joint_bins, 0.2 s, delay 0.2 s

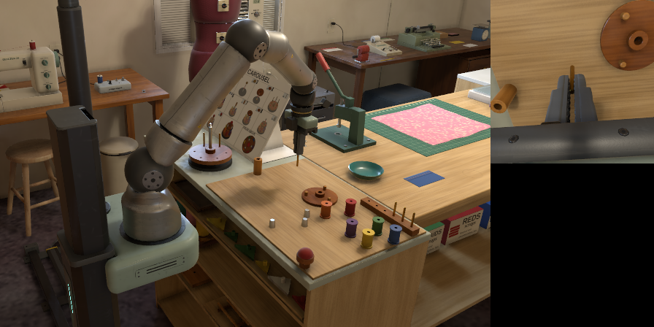R joints 13 35 33 95 -22 56 28, 572 103 134, 0 0 -100, 0 -100 0, 5. Torso joints 565. Base. Camera -342 -1039 786, 48 76 -44, 85 -52 3

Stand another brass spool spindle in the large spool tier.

116 127 135 131 124 129 150 0 128 128 128 128
